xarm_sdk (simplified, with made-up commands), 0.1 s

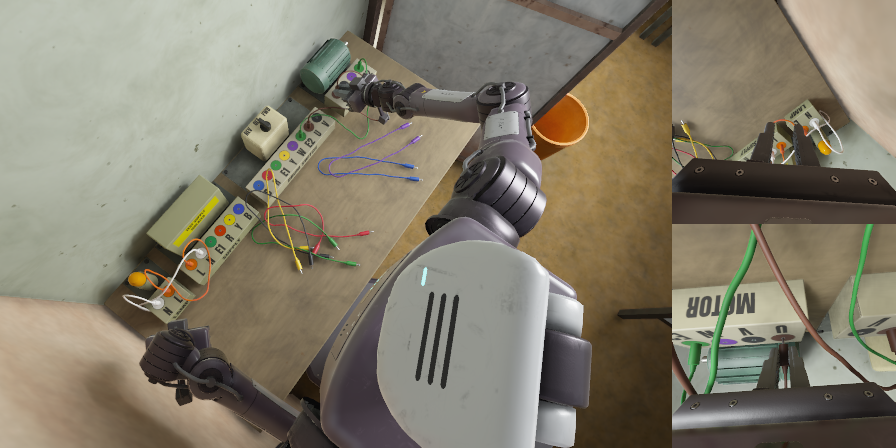R 537 -536 899, 80 0 -60, -1 100 -1, 11. L 386 248 1051, 21 0 -98, 68 71 15, 24. Base. Camera 173 60 1939, 11 -23 -97, -80 -59 5
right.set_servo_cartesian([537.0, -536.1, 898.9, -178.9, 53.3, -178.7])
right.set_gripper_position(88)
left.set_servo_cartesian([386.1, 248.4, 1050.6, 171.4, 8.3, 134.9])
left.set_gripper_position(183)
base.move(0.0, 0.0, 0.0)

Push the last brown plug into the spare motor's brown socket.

right.set_servo_cartesian([534.9, -535.6, 889.2, -179.0, 53.0, -178.8])
right.set_gripper_position(0)
left.set_servo_cartesian([386.5, 248.2, 1050.4, 171.4, 8.3, 134.9])
base.move(0.0, -0.2, 0.0)
